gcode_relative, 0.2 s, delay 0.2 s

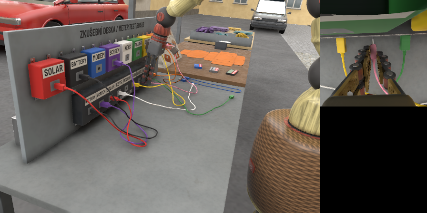R 642 -290 91, 21 -5 -98, -28 -96 0, 11. Base. Camera 539 814 435, 3 -92 -39, -99 -7 8

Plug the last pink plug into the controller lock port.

G91 G1 X4.0 Y-0.9 Z0.1 A0.0 B0.0 C0.0 S5.5
